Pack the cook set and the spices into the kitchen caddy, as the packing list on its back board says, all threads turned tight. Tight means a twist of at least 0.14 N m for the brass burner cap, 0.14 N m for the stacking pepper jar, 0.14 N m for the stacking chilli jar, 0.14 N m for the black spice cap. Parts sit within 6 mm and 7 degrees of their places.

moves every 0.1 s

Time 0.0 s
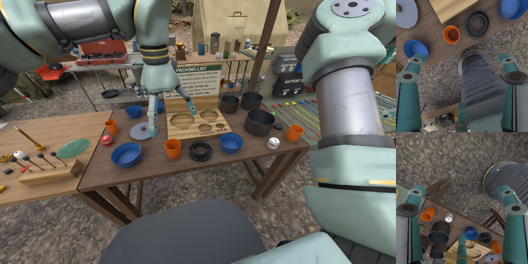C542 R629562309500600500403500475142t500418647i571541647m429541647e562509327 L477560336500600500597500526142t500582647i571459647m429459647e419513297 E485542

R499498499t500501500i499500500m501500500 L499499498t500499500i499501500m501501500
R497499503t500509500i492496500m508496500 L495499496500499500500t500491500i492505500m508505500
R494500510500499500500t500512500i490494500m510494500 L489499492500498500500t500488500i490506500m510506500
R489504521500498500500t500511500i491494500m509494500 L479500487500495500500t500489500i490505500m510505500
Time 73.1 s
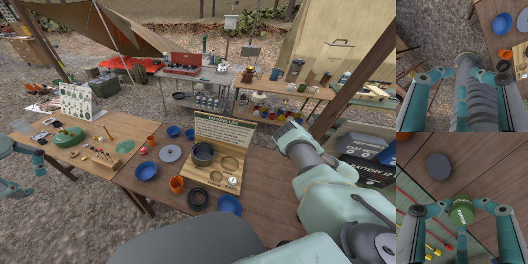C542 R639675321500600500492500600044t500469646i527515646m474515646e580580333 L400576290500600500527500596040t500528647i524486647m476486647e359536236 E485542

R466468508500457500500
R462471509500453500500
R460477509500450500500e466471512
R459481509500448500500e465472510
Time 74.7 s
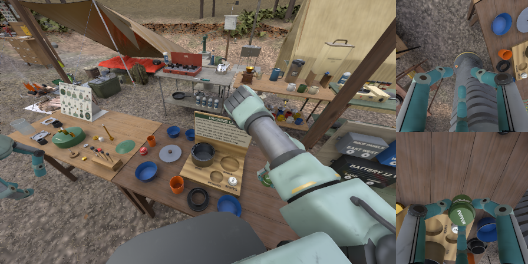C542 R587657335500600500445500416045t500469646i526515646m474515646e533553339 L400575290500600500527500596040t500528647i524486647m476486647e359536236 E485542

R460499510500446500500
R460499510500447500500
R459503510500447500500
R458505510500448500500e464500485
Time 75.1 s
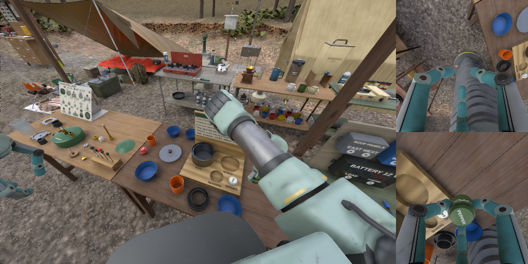C542 R573657339500600500506500400045t500469646i526515646m474515646e518555334 L400575290500600500527500596040t500528647i524486647m476486647e360536236 E485542

R457508511500450501500e467501485
R457510511500453501500e472500486
R461513510500460500500e475505487
R466515508501467500500e479507488
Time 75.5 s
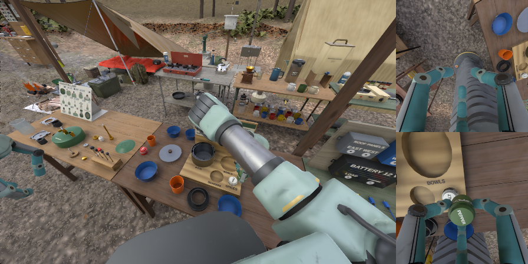C542 R558661343500600500558500419045t500469646i526515646m474515646e508555329 L400575290500600500527500596040t500528647i524486647m476486647e360536236 E485542

R476516506501476500500
R484515503500483501500
R492509502
R497504500500496500500
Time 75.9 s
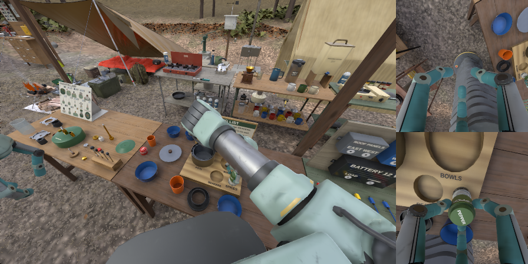C542 R551666345500600500576500435045t500469646i526515646m474515646e504558327 L400575290500600500527500596040t500528647i524486647m476486647e360536236 E485542

hold
hold
R502498499
hold
hold
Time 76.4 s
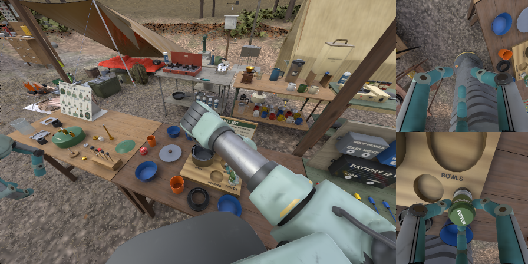C542 R551666345500600500577500436045t500469646i526515646m474515646e503559326 L400575290500600500527500596040t500528647i524486647m476486647e360536236 E485542

Re495510496
Re489515492
hold
hold
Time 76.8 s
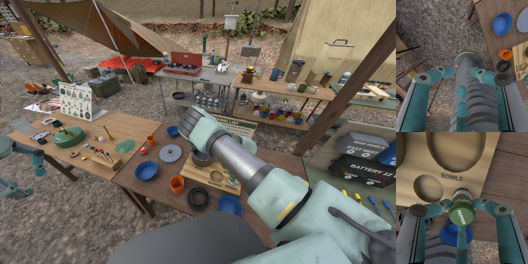C542 R551666345500600500577500436045t500469646i526515646m474515646e501562325 L400575290500600500527500596040t500528647i524486647m476486647e360536236 E485542

hold
hold
hold
R502500500
R503501501
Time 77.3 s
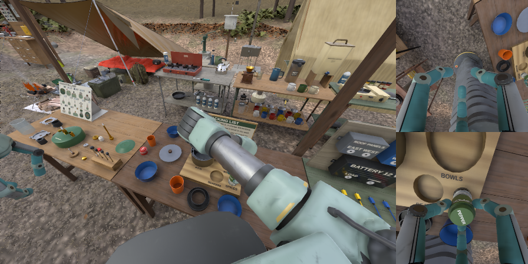C542 R551666345500600500577500436045t500469646i526515646m474515646e501562324 L400575290500600500527500596040t500528647i524486647m476486647e360535236 E485542

R503506500500500501500i492494497m510494497
R502511500
R502513499
R501512499
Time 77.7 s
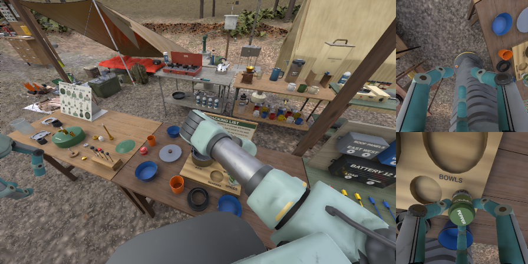C542 R551670345499600500577500436044t500469646i527514646m474515647e502565325 L400575290500600500527500596040t500528647i524486647m476486647e360535236 E485542

R501508499
R501505499
hold
hold
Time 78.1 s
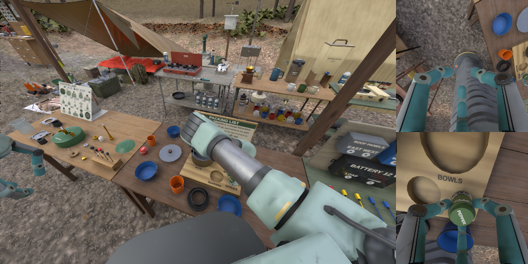C542 R551672345499600500577501436044t500469646i527514646m474515647e502567325 L400575290500600500527500596040t500528647i524486647m476486647e360535236 E485542

hold
hold
R501501499500524500500t500510497i488494496m511492496
R501502499500548500500t500514495i483491493m516489493
R501502499500567500500m517488492e501503500
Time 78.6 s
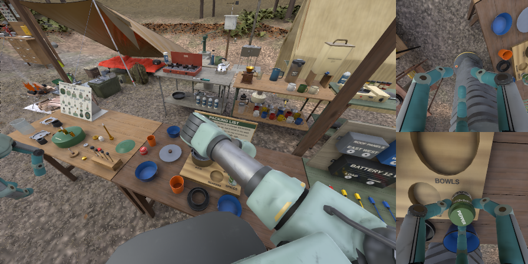C542 R551672345499600500560501420044t500470646i526514646m474515646e502567325 L400575290500600500527500596040t500528647i524486647m476486647e360535236 E485542

R501502499500572500500t500514495
R501502498499574500500i483491493e502500501
R501502498499574500500
R501502498499575501500e503499502
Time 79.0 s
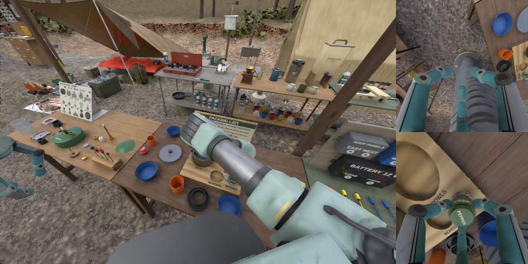C542 R551672345500600500490500400043t500470646i526514646m474515646e503567325 L400576290500600500527500596040t500528647i524486647m476486647e360536236 E485542

R501502498500575500500
R501502498500575500500e503500502
R501502498499574500500
R501502498499574501500
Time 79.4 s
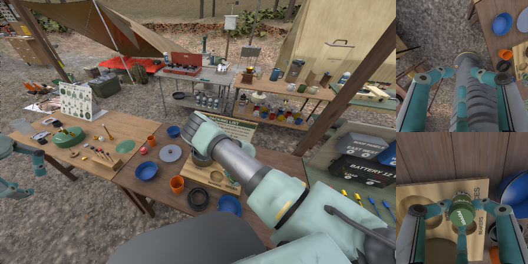C542 R551672345500600501412500453043t500470646i526514646m474515646e503567326 L400576290500600500527500596040t500528647i524486647m476486647e360536236 E485542

R501502498499575501500e503500502
R501502498499575501500
R501502498499575501500e503499502
R501502498499574500500
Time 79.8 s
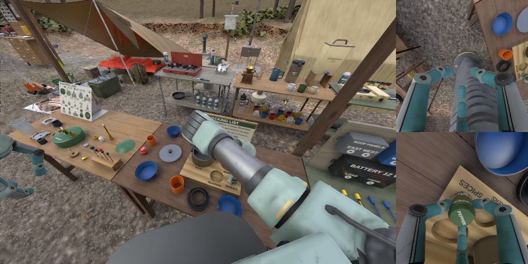C542 R551672345500600500407499537043t500470646i526515646m474515646e504566326 L400575290500600500527500596040t500528647i524486647m476486647e360535236 E485542

R500502498499574500500e503499502
R500502498500574500500
R501502498500575501500e503500502
R501502498500575501500
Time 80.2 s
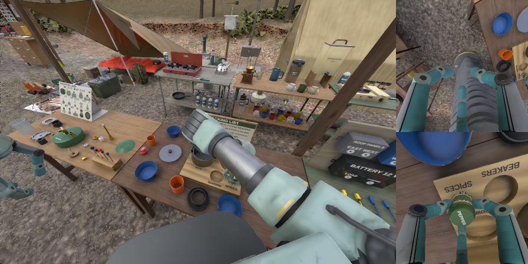C542 R551672345500600500469500595043t500470646i526515646m474515646e504565326 L400575290500600500527500596040t500528647i524486647m476486647e360536236 E485542

R501502498500575501500e503499502
R501502498500575501500
R501502499500575501500e505499503
R501502499500574501500
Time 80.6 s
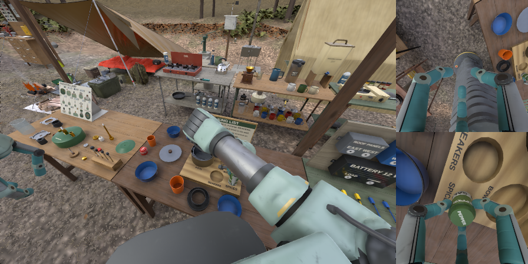C542 R551672345500600500553500585043t500470646i526515646m474515646e505565327 L400575290500600500527500596040t500528647i524486647m476486647e360536236 E485542

R500502499499570501500
R500502498500550500500e502501501
R500501498500527500500
R501501499500510500500
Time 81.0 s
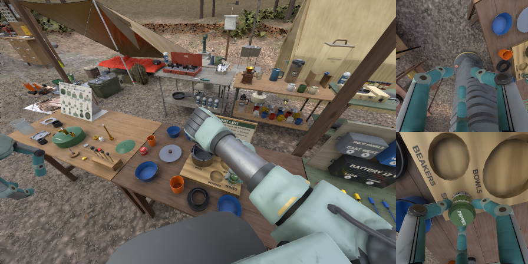C542 R551673345500600500593500537043t500470646i526515646m474515646e505564327 L400576290500600500527500596040t500528647i524486647m476486647e360536236 E485542

hold
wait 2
Rt500507498i492495497m509493497
R501500498t500499500i499500500m501500500
R500499498t500499500i501501500m499501500
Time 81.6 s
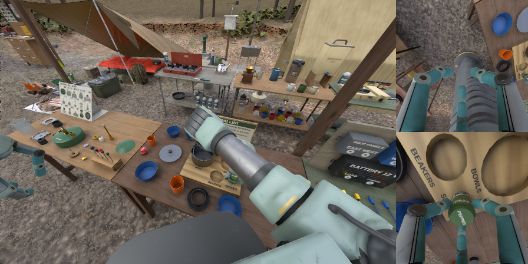C542 R551673345500600500594500534046t500468646i527515646m473515647e506564328 L400576290500600500527500596040t500528647i524486647m476486647e360536236 E485542

Rt500498500i502501500m498501500
R501497499t500497500i503502500m497501500
R501495499500499500500t500497500m497501500
R501495499500493500500i502501500m497502500
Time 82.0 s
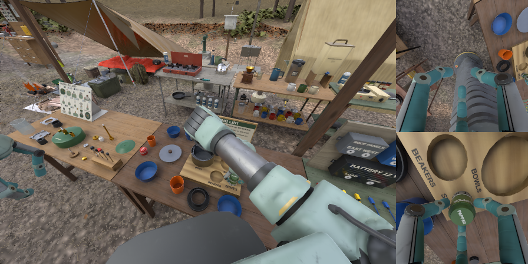C542 R551672345500600500594500535052t500465646i530517646m470517647e505563327 L400576290500600500527500596040t500528647i524486647m476486647e360536236 E485542

R501497499500485500500t500499500i502501500
R501498499500474500500t500499501m498501500
R502499500500464500500t500502501i497498501m504498500
R501499500500457500500t500511501i490495501m510494500e500501500
